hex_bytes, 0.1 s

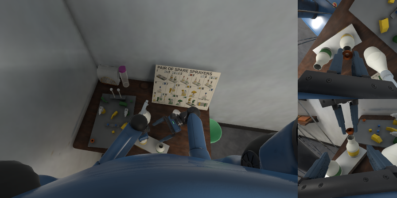R 55 822 222, -83 44 -34, -37 1 93, 94. L -40 812 201, 1 100 0, -36 0 93, 25. Base. Camera 990, 0 88 47, 100 0 0

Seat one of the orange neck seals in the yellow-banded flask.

80080080080080080000080180180E800800800C80800800800
